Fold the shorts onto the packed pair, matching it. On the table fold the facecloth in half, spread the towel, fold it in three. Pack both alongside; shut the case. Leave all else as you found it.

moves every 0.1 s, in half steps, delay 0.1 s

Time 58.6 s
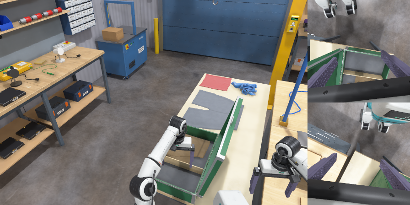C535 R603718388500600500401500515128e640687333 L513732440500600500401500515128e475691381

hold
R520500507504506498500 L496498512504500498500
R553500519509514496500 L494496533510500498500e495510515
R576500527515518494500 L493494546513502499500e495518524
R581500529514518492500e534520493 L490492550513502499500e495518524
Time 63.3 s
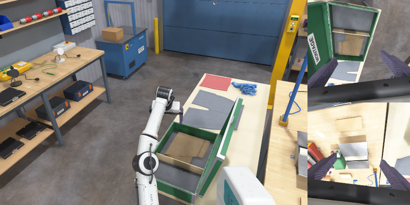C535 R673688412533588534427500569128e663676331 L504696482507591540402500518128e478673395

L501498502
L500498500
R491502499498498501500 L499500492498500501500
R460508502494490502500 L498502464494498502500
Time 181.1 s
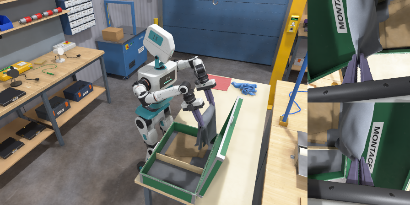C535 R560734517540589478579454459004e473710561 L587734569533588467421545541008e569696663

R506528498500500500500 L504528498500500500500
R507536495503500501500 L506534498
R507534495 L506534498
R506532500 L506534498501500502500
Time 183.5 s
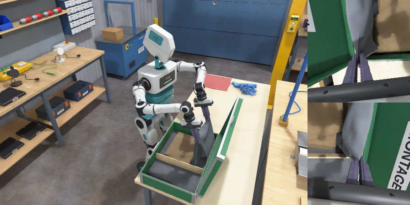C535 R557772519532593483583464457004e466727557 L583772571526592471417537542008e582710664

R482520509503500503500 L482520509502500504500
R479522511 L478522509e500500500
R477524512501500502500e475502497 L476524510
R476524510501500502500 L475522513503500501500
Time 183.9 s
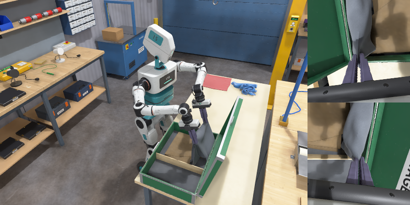C535 R553777522530594485583466456004e463729556 L579777573524593472416534543008e583711665

R479520511501500502500 L477522514
R477524512 L477526512502502504500
R477524512502500504500 L477524512
R477524512 L477524514501500502500
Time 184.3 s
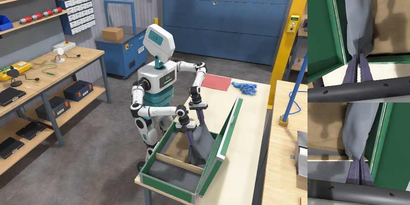C535 R547782524529594485584467456004e457730556 L574782575522594473416533543008e583712665

R477524512 L479524513
R477524512503500501500 L479524511502500504500
R477524512503500503500 L477524512
R477524514 L477524512502500504500
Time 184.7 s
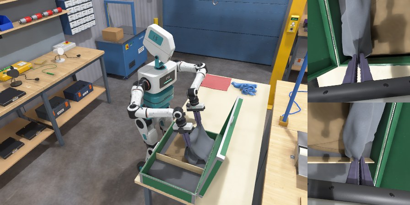C535 R542787527528595486584469456004e452732556 L569788578521594473416531544008e584714665

R477522512501500502500 L479522511
R485514506501500502500 L486512508
hold
hold
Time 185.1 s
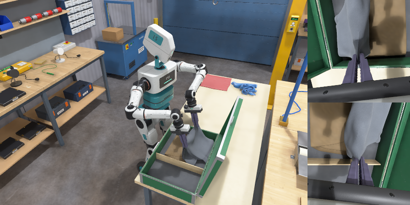C535 R538792529526596487585471456004e448733557 L565792580519595474415530544008e584715664

hold
hold
hold
R492506506 L491506504
R480512510501500502500 L480512510501500502500
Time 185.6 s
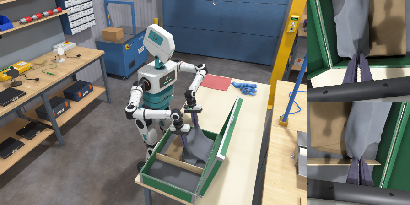C535 R538792529526596487585471456004e448733557 L565792580519595474415529544008e584715665

R477514512 L475514513
R477514512501500502500 L477514512503500503500
R477516512502500504500 L477514512
R476514510 L475514513502500504500
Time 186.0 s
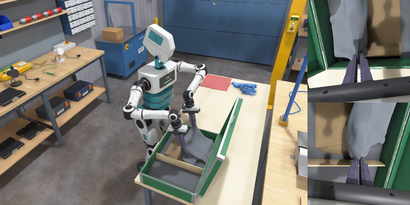C535 R534795531525596487585472456004e444734557 L561795583518595475415528544008e584716664

R476514510502500504500 L475514513
R477514512 L477514512501500502500
R477516512 L477516512502500504500
R479518511502500504500 L477518512502500504500
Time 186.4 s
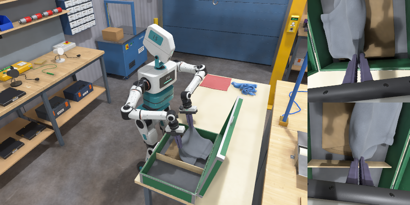C535 R529798534523597488586474456004e440735558 L556798585517596476414526544008e584717663

R477520512 L477520512502500504500
R477520512503500503500 L477520512502500504500
R477520512503500503500 L477518512502500504500
R477520512503500503500 L477518512503500503500
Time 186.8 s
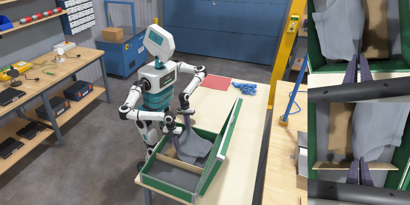C535 R524802536521597489586476455004e436736559 L551802588514596477414524544008e583719663

R477520512503500503500 L477520512503500503500
R477518512503500503500 L477520512502500504500
R479520511503500503500 L479520511
R482520509503500503500 L480520510502500504500
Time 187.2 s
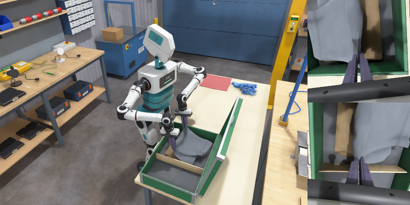C535 R519807539519598492587479455004e432736560 L545807590512597478413521545008e582721662

R482520509503500503500 L482520509502500506500
R482518509503500503500 L482518509
R482518509 L482518509502500504500
R482520509502500504500 L482518509502500504500
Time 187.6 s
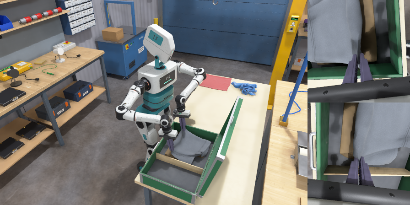C535 R515811541517598494587482455004e430737561 L542811592510597479413518545008e582723661

R482520508503500503500 L482520509502500504500
R482518509503500503500 L482518509
R488512507 L490510506501500502500
L494504502
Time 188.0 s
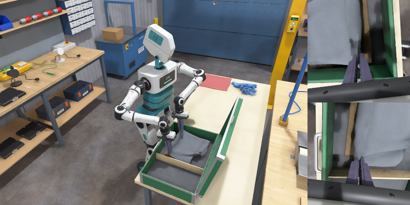C535 R511815543516599496588484454004e428738562 L538815594508598480412516545008e581726660

hold
L500500500
hold
L498500501
R494506502501500502500 L493508505502500504500
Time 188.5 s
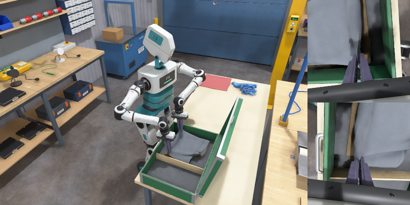C535 R510816543515599496588484454004e427738562 L537816595508598480412516545008e581726660

R490516506502500506500 L490516508
R487520510502500506500 L489518511502502504500
R489520509502500506500 L487518510502502506500
R490518506 L490518506
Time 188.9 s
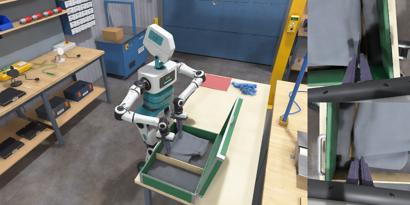C535 R508819545513599497588487454004e428738562 L535819596505598481412513546008e581728660

R492518506 L493520505503500503500
R492518506503500503500 L493520505503500503500
R492518506 L494518507
R494514502 L496516506
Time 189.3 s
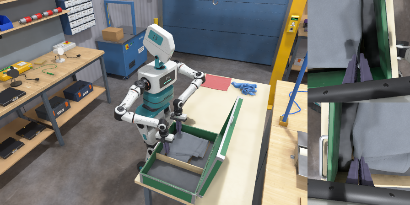C535 R507822546511599498588489454004e428739562 L534822597503598482412511546008e581730660

hold
hold
L498514505503500503500
hold
hold
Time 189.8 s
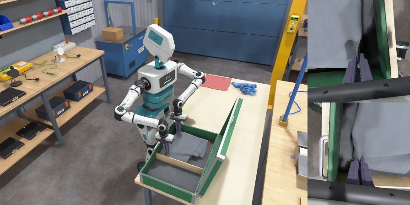C535 R507823546511599498588489454004e427739562 L533822597503598482412511546008e581730660

R496512502499498503511 L497520508504500500510
R494514502499498503525 L496526510505500502522
R493512503 L496524510
R493508503502500504531 L496518510505500502527
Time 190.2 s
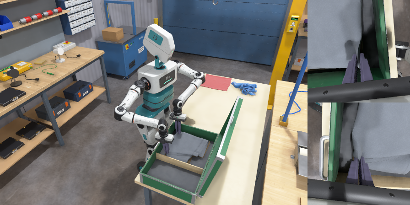C535 R506823546511599498589489455005e427739562 L533823597503598482412511546009e581731660

R494498500 L497504503
R496484502 L503492501
R498468501 L502472499
R500450500 L504452498
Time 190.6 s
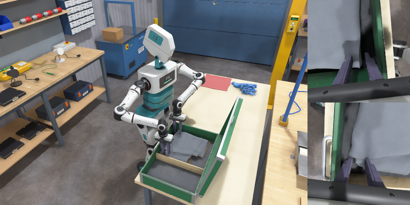C535 R505823547510599498589490455035e427739563 L532824599502599484412509546035e581731659

R504442498 L504442498
R506442498 L506442498
R506444498 L505444496
R507444497 L507444495
